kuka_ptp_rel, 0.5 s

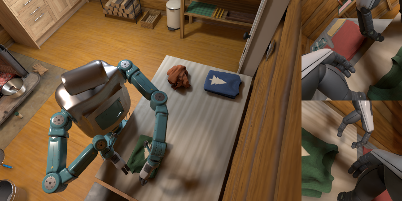R joints 82 48 -75 140 45 -100 87, 442 -163 101, 0 0 -100, 100 -7 0, 48, tips 15 16 125, 21 79 125, 4 78 125. L joints 94 -1 -81 54 97 -61 -33, 579 -105 96, 1 0 -100, -13 99 0, 49, tips 15 -15 124, 21 -79 125, 4 -79 125. Torso joints 220. Base. Camera 861 -192 1223, -45 33 -83, 72 69 -11

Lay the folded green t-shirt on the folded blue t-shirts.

R: PTP_REL {A1 4.65, A2 -11.63, A3 -7.78, A4 -5.38, A5 2.06, A6 -13.09, A7 23.57}
R: GRIP(47.9)
L: PTP_REL {A1 -0.98, A2 2.40, A3 0.26, A4 2.84, A5 0.78, A6 -0.67, A7 -1.80}
L: GRIP(48.8)
